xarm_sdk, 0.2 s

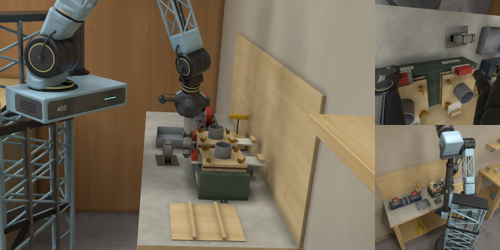R 419 276 161, -21 27 -94, -58 74 34, 152, tips 0 -93 176, 30 125 157, 0 91 178, -30 124 158. Camera 1332 -962 672, -57 77 -30, 79 61 6
arm.set_servo_cartesian([418.8, 275.9, 160.7, 159.9, -0.2, -142.0])
arm.set_gripper_position(850)
arm.move_thumb(0.0, -93.4, 175.6)
arm.move_index(30.3, 124.9, 156.9)
arm.move_middle(0.0, 91.0, 178.3)
arm.move_ring(-30.3, 123.5, 158.1)

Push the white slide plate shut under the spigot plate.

arm.set_servo_cartesian([423.0, 280.0, 161.1, 159.9, -0.2, -142.0])
arm.move_thumb(0.0, -92.9, 175.9)
arm.move_ring(-30.3, 125.6, 156.0)
